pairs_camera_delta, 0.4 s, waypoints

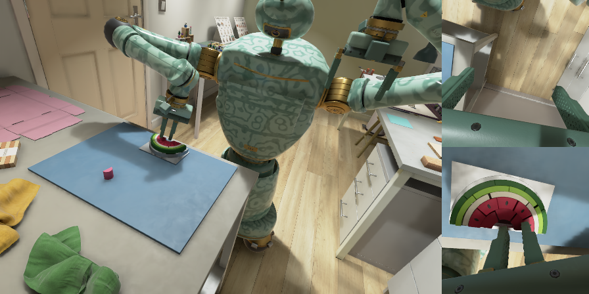R -182 -41 750, -35 79 50, -94 -28 -20, 18. L 331 -144 559, -14 82 55, 93 30 -20, 110. Base. Camera 1218, 15 -82 -55

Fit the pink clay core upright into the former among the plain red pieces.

R: position x=+1 y=-5 z=-4 rotation rx=+0.7 ry=+0.3 rz=-0.3 | L: position x=+0 y=+0 z=+0 | base forward=+0 left=+0 turn_left=+0.0
